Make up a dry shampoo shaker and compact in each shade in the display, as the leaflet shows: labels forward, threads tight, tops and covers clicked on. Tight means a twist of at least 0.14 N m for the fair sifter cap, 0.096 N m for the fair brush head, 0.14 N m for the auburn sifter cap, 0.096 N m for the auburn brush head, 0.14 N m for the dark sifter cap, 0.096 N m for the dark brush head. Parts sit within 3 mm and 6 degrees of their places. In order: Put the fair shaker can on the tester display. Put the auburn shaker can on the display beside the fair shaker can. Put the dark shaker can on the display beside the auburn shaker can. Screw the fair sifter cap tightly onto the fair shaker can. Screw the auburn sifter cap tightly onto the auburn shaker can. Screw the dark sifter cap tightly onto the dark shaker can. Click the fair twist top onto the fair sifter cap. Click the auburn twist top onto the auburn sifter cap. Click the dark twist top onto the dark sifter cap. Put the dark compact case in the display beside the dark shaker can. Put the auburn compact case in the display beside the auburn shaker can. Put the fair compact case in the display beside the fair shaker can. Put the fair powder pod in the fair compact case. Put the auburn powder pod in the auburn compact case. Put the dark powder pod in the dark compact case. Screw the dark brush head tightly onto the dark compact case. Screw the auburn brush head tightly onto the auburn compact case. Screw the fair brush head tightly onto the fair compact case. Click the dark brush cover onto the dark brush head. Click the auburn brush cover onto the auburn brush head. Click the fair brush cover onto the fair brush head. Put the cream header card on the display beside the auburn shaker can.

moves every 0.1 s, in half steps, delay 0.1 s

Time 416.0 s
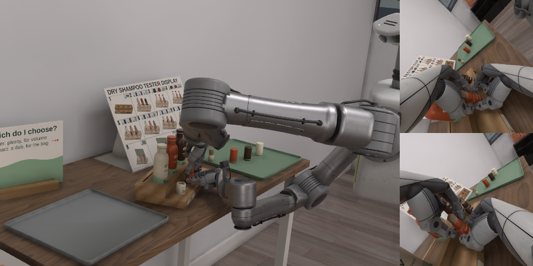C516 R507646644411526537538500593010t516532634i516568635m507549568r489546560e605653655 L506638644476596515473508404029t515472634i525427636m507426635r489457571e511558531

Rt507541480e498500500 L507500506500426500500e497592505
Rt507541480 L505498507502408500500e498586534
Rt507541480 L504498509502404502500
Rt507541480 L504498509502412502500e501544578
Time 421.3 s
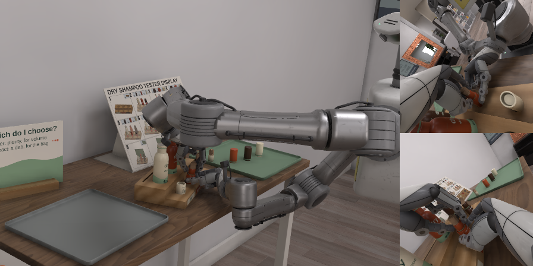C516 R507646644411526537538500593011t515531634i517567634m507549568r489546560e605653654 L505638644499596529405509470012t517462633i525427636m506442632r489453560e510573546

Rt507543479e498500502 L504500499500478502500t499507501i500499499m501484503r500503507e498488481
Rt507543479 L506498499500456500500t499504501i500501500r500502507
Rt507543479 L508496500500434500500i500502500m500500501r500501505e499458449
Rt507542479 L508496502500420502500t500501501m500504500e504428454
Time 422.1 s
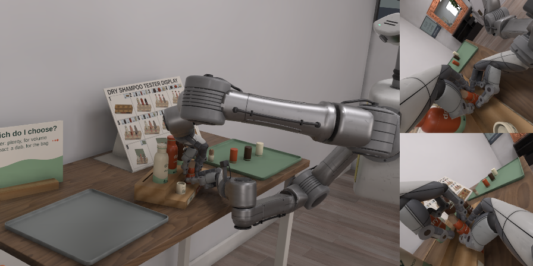C516 R507646644411526537538500593010t516532634i517568635m507549568r489546560e605653655 L506638643482596523440508421029t515471634i525426635m507426635r489456571e511555535

Rt507542479 L500498502502474502500e513440525
Rt507542479 L506498501502476500500
Rt507542479 L514498501500478498500
Rt507542480 L516502502500466498500
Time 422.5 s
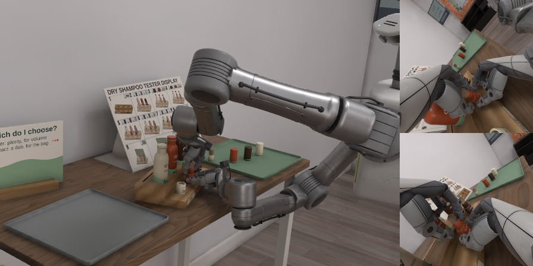C516 R507646644411526537538500593010t516532634i517568635m507549568r489546560e605653654 L505638644478596519455508411029t515471634i525426635m507426635r489456571e513544539

Rt507542480 L506502501500444500500
Rt507542479 L502498502502428502500
Rt507542479 L503494507502416502500
Rt507542479 L505496507503412503500
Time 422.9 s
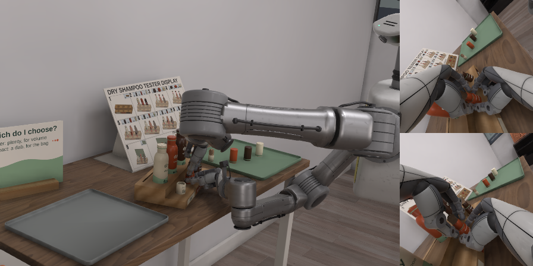C516 R507646644411526537538500593010t516532634i517568635m507549568r489546560e605653655 L506638643474596510489507401029t515471634i525426635m507426635r489456571e510567530

Rt507542479 L505496507502422502500e499554549
Rt507542480 L503498505502440502500
Rt507542479 L503498503499466504500
Rt507542479
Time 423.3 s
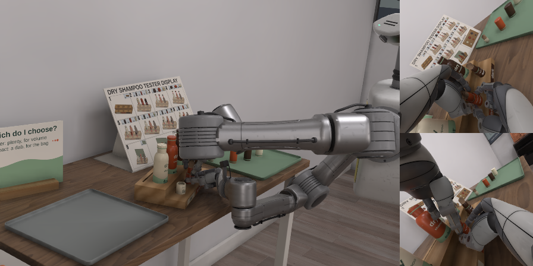C516 R507646644411526537538500593010t516532634i517568635m507549568r489546560e605653655 L506637644472596497542509410029t515471634i525426635m507426635r489456571e510579537

Rt507542480 L504498501498498502500
Rt507542479
Rt507542479 L502500500
Rt507542479 L502500500
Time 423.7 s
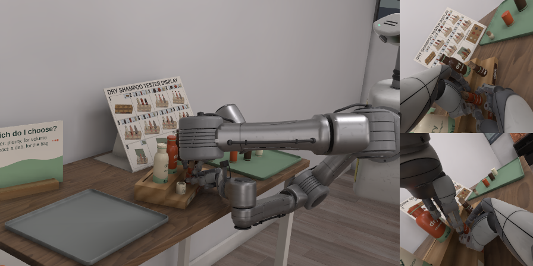C516 R507646644411526537538500593010t516532634i517568635m507549568r489546560e605653654 L507637644472596494547509412029t515471634i525426635m507426635r489456571e510580539

Rt507542479 Lt500499500
Rt507542479 L503498503t501496500i500504500m500504500
Rt507542479 L505500507t501493500i500507500m500507500
Rt507542479 Lt501495500i500510500m500510500
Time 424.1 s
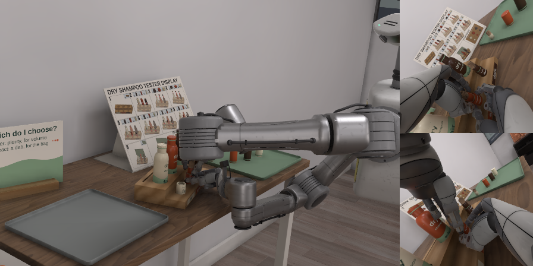C516 R507646644411526537538500593010t516532634i517568635m507549568r489546560e605653654 L507638644472596494547509412024t515469634i525429635m507429635r489456571e510580539

Rt507542479 Lt501495500i500505500m500505500
Rt507542480 Lt500500499i500505500
Rt507542479 Lt501492498i500503499m500503499
Rt507542479 Lt502481494i499508497m499509496r500500497
Rt507542479 Lt503474490i498511495m499512494
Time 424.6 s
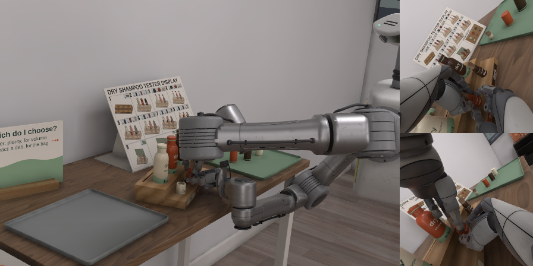C516 R507646644411526537538500593010t516532634i517568635m507549568r489546560e605653654 L507638645471596494547509412015t516466634i526436636m507434636r489456571e510580540

Rt507542479 Lt502479493i498509497m499510496r500500497
Rt507542479 Lt502480493i498510497m500510496r500500497
Rt507542479 L504496501500516500500t502480493r500500497
Rt507542479 L502498498500542500500t502480493r500500497e498478461
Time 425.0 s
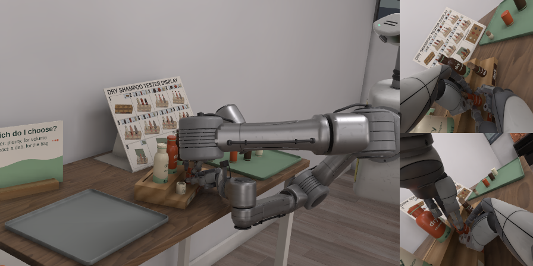C516 R507646644411526537538500593010t516532634i517568635m507549568r489546560e605653654 L507638644472596494547509412012t516464634i526436635m507435635r489456567e510580540

Rt507542480 L501498494500568500500t502479493i498511496m499511495r500499497
Rt507542480 L502498492500588500500t502476491i498512495m499513494r500499497
Rt507542479 L501498496500582500500t502474490i497514495m499514493r500499497
Rt507542479 L500498498502558498500t502473489i497517494
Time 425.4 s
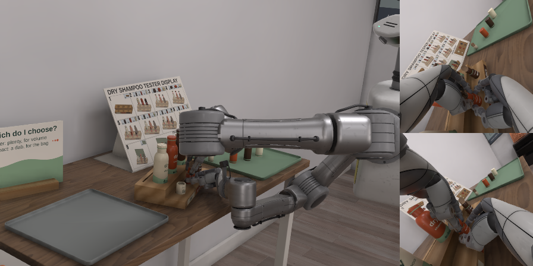C516 R507646644411526537538500592010t516532634i517568635m507549568r489546560e605654654 L507638644471596505506507400011t516463634i526435636m506436635r489456563e510573531

Rt507542479 L502498500500538498500t502473489i497518493r500499498e501438504
Rt507542479 L502498500500532498500t502474489
Rt507542479 L504498501500532498500t502474489i496519492m501509496r500498499
Rt507542479 L504498499500532500500t502474489i496520492m501506497
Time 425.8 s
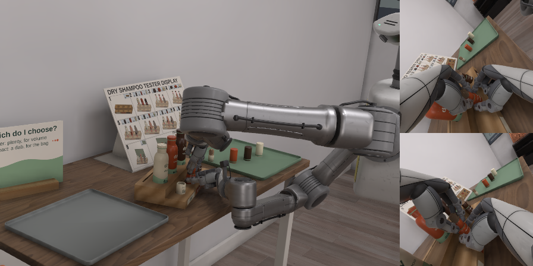C516 R507646644411526537538500592010t516532634i517568635m507549568r489546560e605653654 L506638644475596515473508404009t517462634i527434636m505441633r489454561e510561530

Rt507542479 L500498498498530500500t502474490e517398561
Rt507542479 L496498499498526502500t502475490m500505498e516422557
Rt507542479 L502498500500524502500t501475489i495522491e506476528
Rt507542479 L511500498498524500500t501477490i494521492m499500500
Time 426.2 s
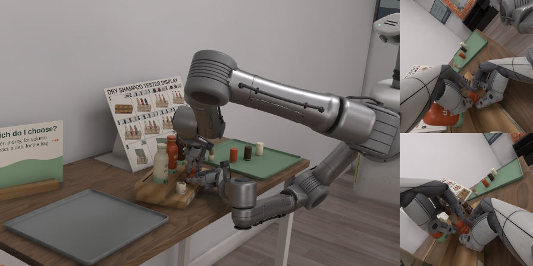C516 R507646644411526537538500592010t516532634i517568635m507549568r489546560e605653654 L505638644479595521454509412006t517460633i528431636m507444632r489453560e513543539

Rt507542479 L507500495498524500500t501478491m500498501
Rt507542479 L503498497498524500500t501479491i495524490
Rt507542479 L502498498498524500500t501478491i497526490
Rt507542479 L502498500498524500500t501477491
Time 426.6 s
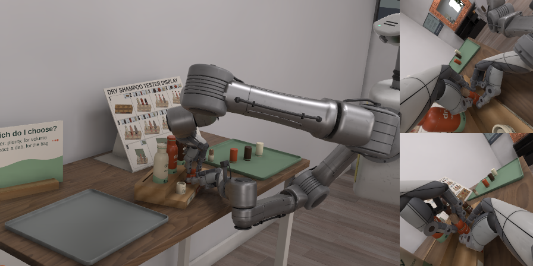C516 R507646644411526537538500592010t516532634i517568635m507549568r489546560e605653654 L506638643482595524439508421006t517459633i524430637m506444632r489453560e511553536

Rt507542479 L502498498498524500500t500477490
Rt507542479 L502500498500526500500t500478490
Rt508542479 L500500498500536500500t500480492i495522492m500497502e495542521
Rt508542479 L500498498498544500500t499481492i495521492
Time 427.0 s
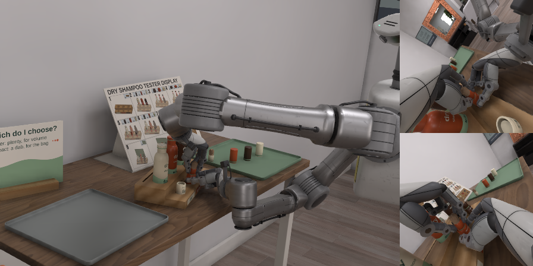C516 R507646644411526537538500592010t516532634i517568635m507549568r489546560e605653654 L506638643486596526428508431005t517459633i528431637m506444632r489453560e510562535

Rt508542479 L500498498498536500500t499481493i495523492m500496502
Rt508542480i507465483 L502500498498522500500t499482493
Rt508542479 Lt499482493i497524491m501498501
Rt508543479 Lt499483493i497525490
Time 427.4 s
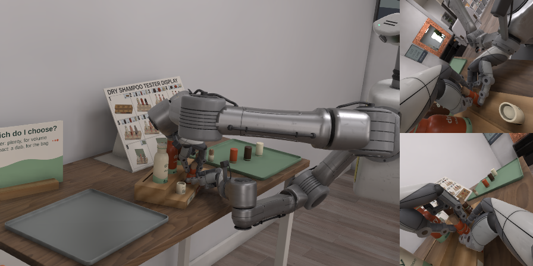C516 R507646644411526537538500592010t515532634i517567634m507549568r489546560e605653654 L505638643494596529413509452007t517458633i525429637m506442633r489453560e510568540

Rt508543479 Lt499482493i497527489
Rt508543479 Lt499482492
Lt499486495i497519493
L503500497500502502500t500496499i498505499m500501500
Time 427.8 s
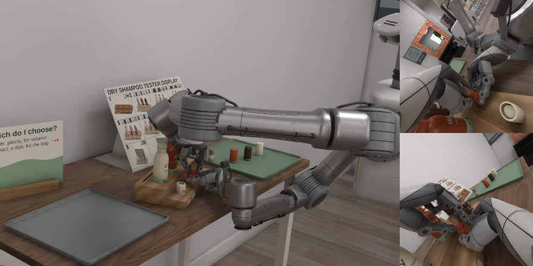C516 R507646644411526537538500592011t515531634i517567634m507549568r489546560e605653654 L506638644494596529412509453007t517459633i528431636m507442634r489453560e510568540

Lt500499500i498498501m500500499
Lt500500499i499498500
Li499499500m500499500
Lt500501500i499499500m500499500
